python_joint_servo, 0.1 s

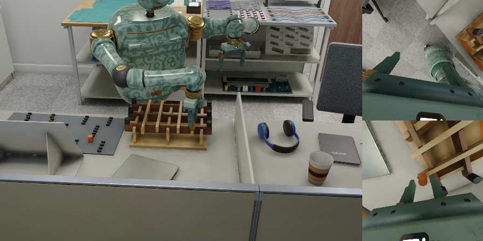R joints 94 6 -78 67 -144 120 154, 581 -20 148, 0 -1 -100, -68 73 0, 38. L joints 77 81 -45 140 153 -134 109, 334 327 233, 0 0 -100, 0 -100 0, 110. Torso joints 239. Base. Camera 1801 -698 1007, -76 39 -52, 45 89 1
right.servo_j([1.639, 0.113, -1.354, 1.166, -2.505, 2.100, 2.696])
right.gripper.move(0.038)
left.servo_j([1.343, 1.419, -0.777, 2.438, 2.677, -2.345, 1.898])
left.gripper.move(0.110)
torso.move(0.239)
base.move(0.000, 0.000, 0.000)

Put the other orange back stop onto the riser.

right.servo_j([1.674, 0.189, -1.366, 1.278, -2.466, 2.130, 2.607])
left.servo_j([1.345, 1.416, -0.778, 2.438, 2.679, -2.348, 1.903])
